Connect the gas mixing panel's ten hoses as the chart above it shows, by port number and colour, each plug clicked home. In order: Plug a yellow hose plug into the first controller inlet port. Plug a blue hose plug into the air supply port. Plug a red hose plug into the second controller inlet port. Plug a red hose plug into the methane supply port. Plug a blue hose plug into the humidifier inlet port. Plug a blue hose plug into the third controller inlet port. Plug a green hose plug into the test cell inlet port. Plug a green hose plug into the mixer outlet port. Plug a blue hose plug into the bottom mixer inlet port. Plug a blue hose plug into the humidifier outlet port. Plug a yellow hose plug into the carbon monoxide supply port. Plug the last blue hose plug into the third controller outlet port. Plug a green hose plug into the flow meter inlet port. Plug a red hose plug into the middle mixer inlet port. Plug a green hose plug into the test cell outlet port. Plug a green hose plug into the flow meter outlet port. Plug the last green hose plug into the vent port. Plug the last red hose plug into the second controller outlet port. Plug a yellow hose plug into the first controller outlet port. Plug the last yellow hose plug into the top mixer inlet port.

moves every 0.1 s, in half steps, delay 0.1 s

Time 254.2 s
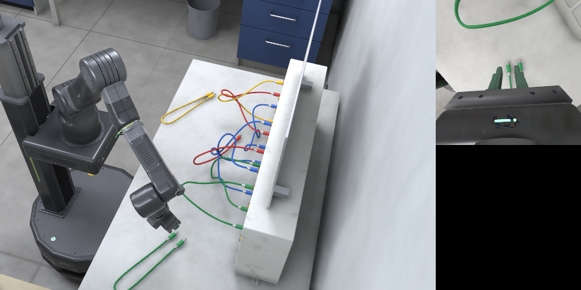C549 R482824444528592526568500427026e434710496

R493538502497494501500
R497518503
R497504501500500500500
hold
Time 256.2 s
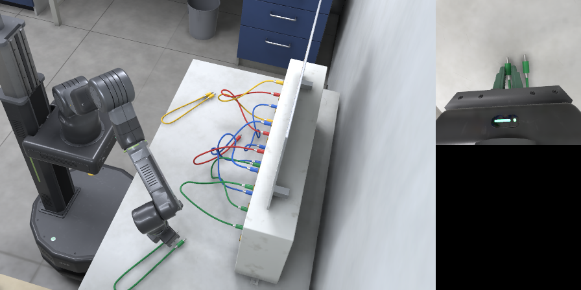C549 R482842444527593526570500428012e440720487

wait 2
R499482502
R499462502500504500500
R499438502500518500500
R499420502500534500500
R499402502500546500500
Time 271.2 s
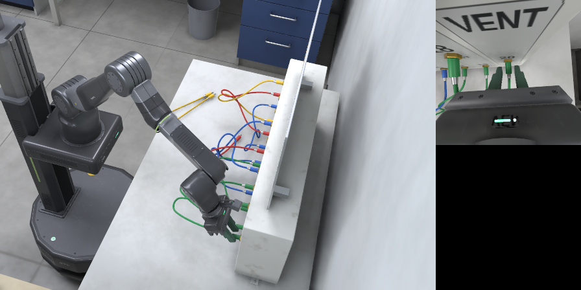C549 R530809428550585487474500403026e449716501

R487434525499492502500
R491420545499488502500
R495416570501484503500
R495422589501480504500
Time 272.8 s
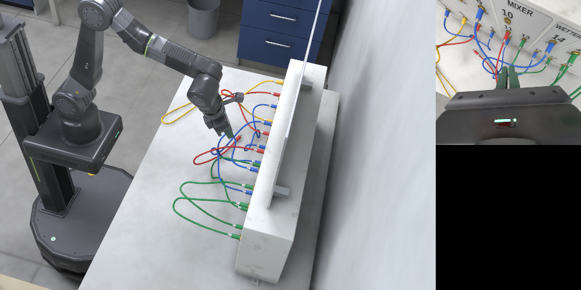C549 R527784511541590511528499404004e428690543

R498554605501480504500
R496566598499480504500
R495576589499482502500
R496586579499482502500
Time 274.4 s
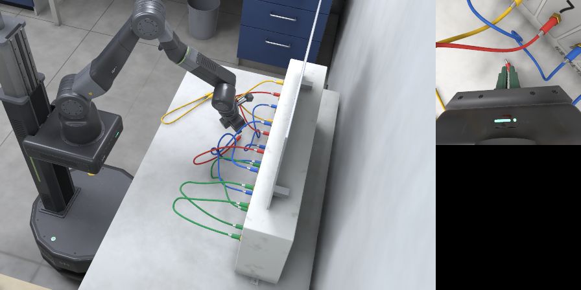C549 R539831554531593520555500416004e459708555

hold
hold
R497498497
hold
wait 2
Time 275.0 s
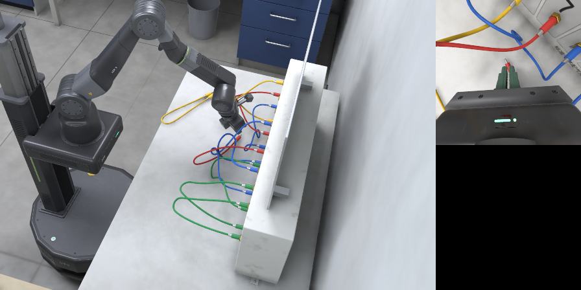C549 R539831554531593520555500416004e459708555

R499508497500500500532
R499520497
R499526497
R499526497500502500500
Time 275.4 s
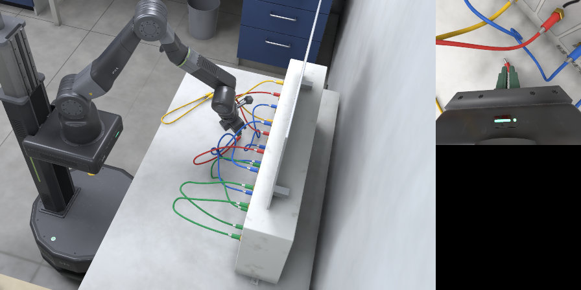C549 R539834553531593520555500416004e460709555

R498526499
R498524499
R498522499
R498520499
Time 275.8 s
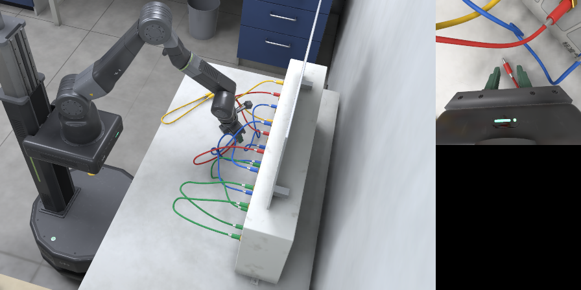C549 R539840553531593520554500416036e464712555

hold
hold
R498498499500500500464
hold
hold
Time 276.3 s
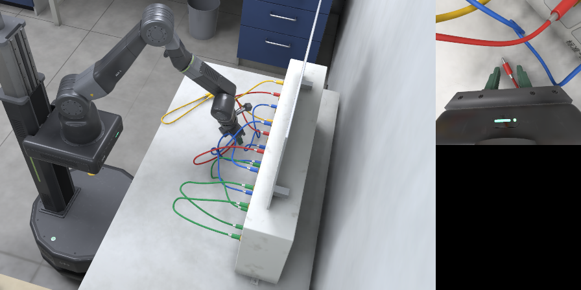C549 R539842553531593520554500416036e465714555

hold
hold
hold
hold
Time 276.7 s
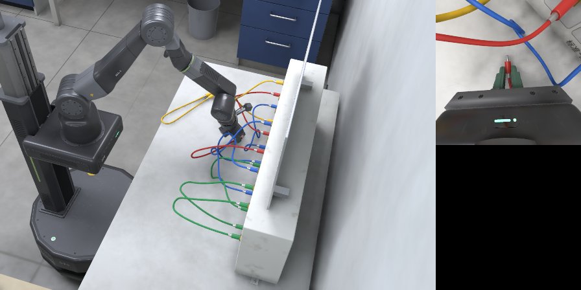C549 R540842553531593520554500416013e465714555

hold
hold
R498482499
R492464497
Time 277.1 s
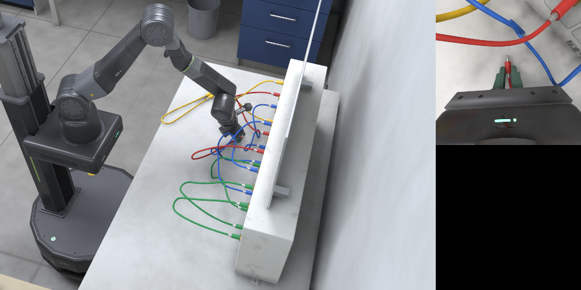C549 R540842553531593520554500416013e465714555

R470454490
R447450482500502500500
R453432482501516498500
R476416485503534499500
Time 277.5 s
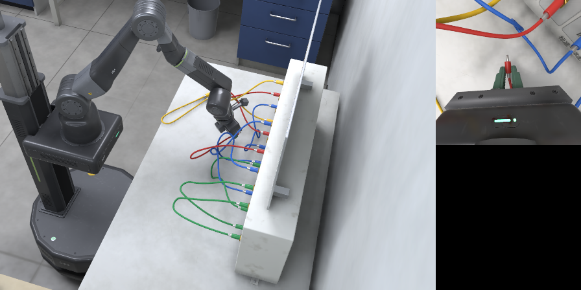C549 R532831551532593519552500415013e453703554

R513404498502550501500
R548398508500558500500
R568400513499562497500
R573404510499564496500
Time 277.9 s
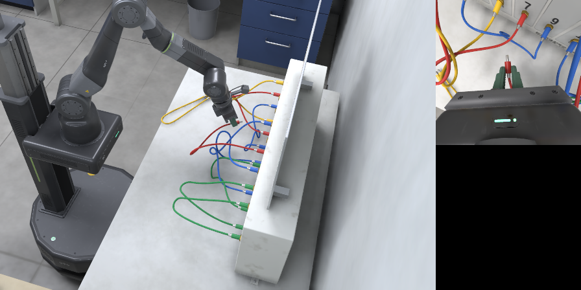C549 R536813550537593509522500402013e445698556

R570422505499558496500
R564442499499548496500
R551468494501530498500
R537486492501514498500
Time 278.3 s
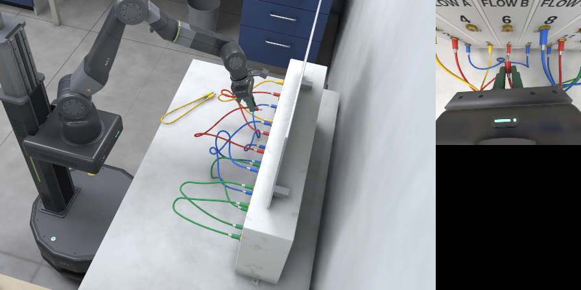C549 R551796551539592491479499402013e447699561

R517496493
hold
hold
R498498499
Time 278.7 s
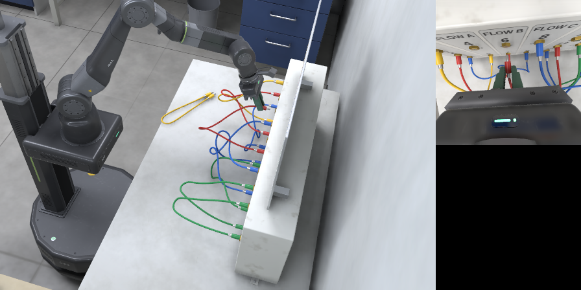C549 R556794550539591489473500404013e450701561

hold
hold
hold
R507498498
R515498494501502503500
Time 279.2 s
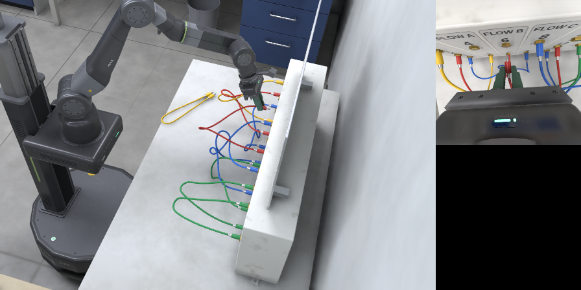C549 R557794550539591489473500404013e451702561

R517498493
R515498494
R514498496
R517498495
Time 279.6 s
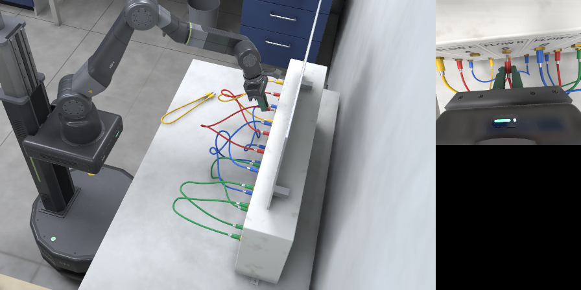C549 R560794549538592489472500404013e453704561

R519498494
R522498493
R522498493
R523498493499500496500
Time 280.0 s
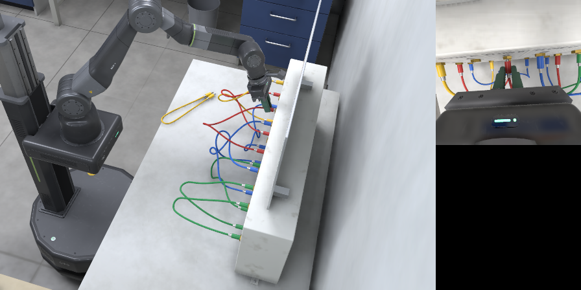C549 R563794549536593489472500404013e456706560

R521498495
R517498495
hold
hold
R505498498
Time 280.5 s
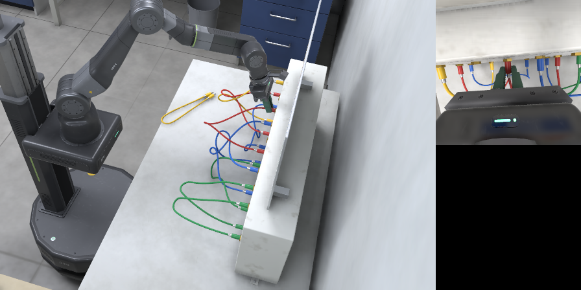C549 R564794548536593489472500404013e458707560

R496498499
R496498501
hold
hold
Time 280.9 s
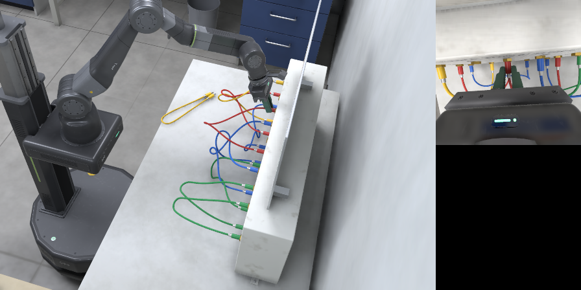C549 R564794548538592489472500404013e456706560

hold
hold
R496496501
hold
hold
R493496502500500500513
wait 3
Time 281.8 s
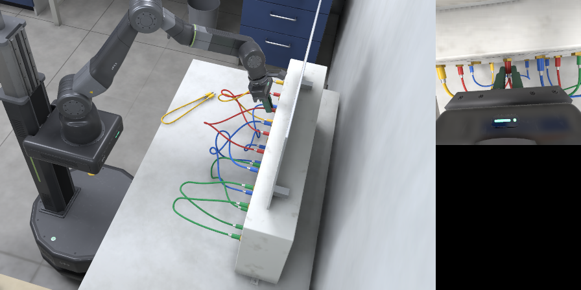C549 R564794548538592489472500404013e456706560

R496496501
hold
R496492499
R489478501
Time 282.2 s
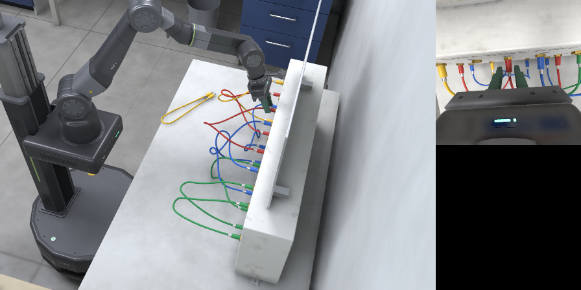C549 R564794549538592489472500404026e455705561

R470468513500494500500
R449468531500484500500
R430476550500476500500
R418490567500470500500
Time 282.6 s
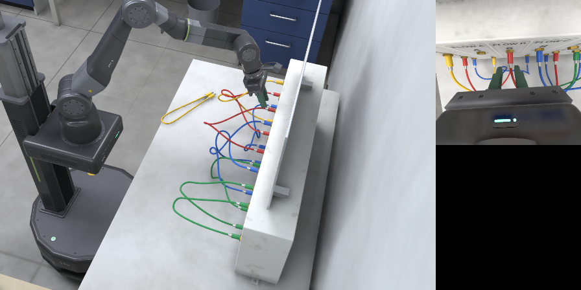C549 R558789552539592491478500402026e449701561

R414504578501464503497
R416518583501464503500
R420528584499464502500
R424534586500464500500
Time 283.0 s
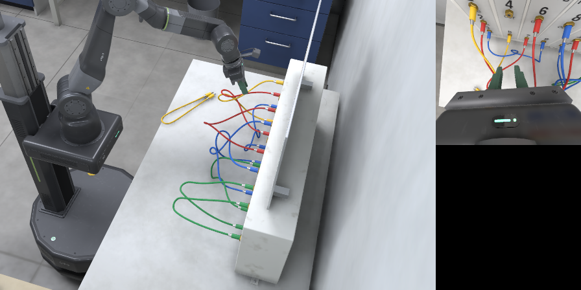C549 R540789569539592501503500400026e435693564

R426540586502464501500
R428548585501464503496
R433556583501464503500
R440564581501464503500
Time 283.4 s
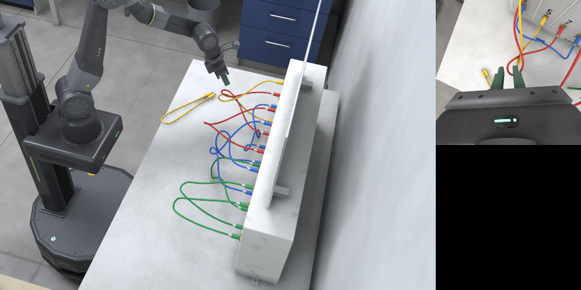C549 R524799589537592511530499405019e428691568

R449572575499464502500
R457582570500464500500
R470584557502468501500
R486580540502474501500
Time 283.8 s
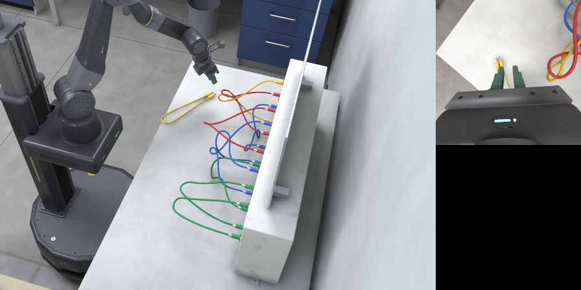C549 R513815606532593520555499417019e432694576

R499566521502480501500
R506546508500488500500
R504526501500494500500
hold
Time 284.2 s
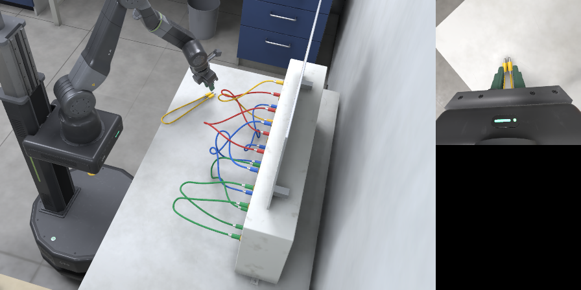C549 R512830612528593525567500426019e441701583

R499500497
hold
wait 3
R501498498
hold
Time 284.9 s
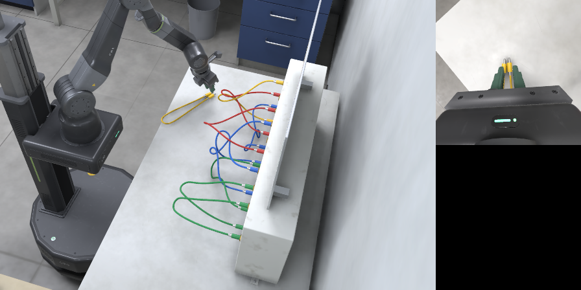C549 R512831612528593525568500427019e442702584

hold
R499500497
hold
R497500497500500500497
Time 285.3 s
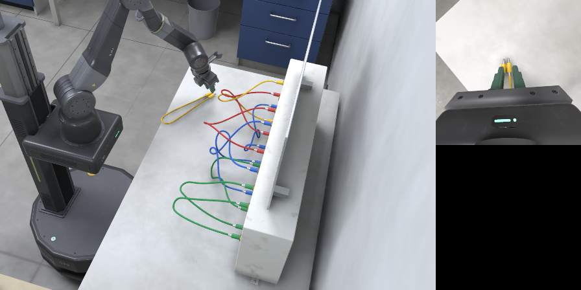C549 R512831612528593525568500427019e443702583

R487506487499498504500
R477516475496498505500
R469528466494498506500
R468536464494496506500
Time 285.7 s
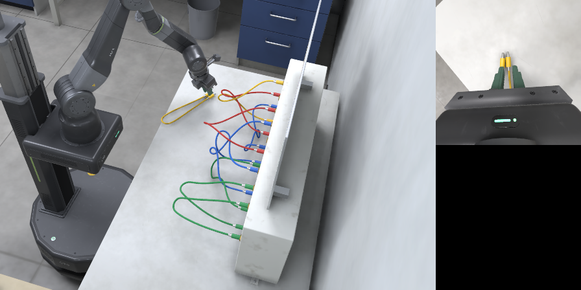C549 R509834608525594524569500428016e443702583

R479538474
R494536485497500501500
R510522482
R524504472
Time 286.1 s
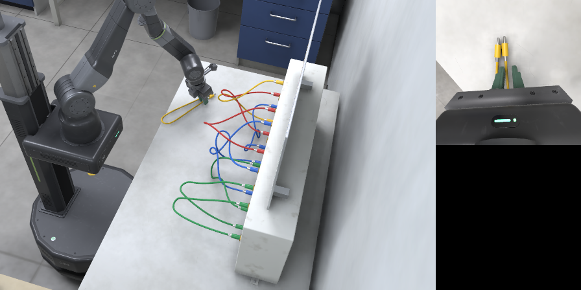C549 R506842603522595521570500429016e447705584

R525484471
R522468480501502498506
R528456505504512495500
R534454529506522494510
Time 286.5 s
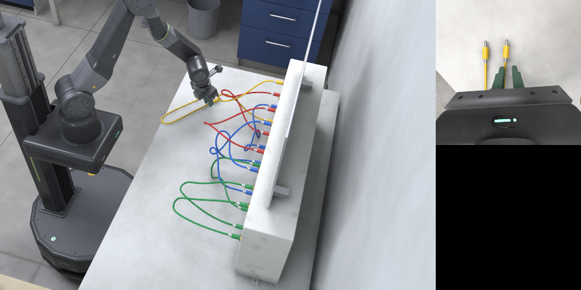C549 R512838599523595522569500427016e449705580

R533462533506522494500
R524476523505518493500
R513488513
hold
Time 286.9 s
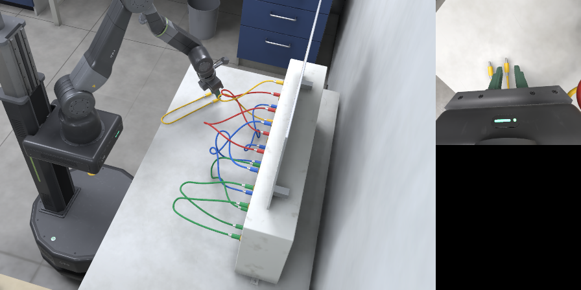C549 R519831605531593521557500418026e445703581

hold
hold
R496514501
R493530502
R493538502
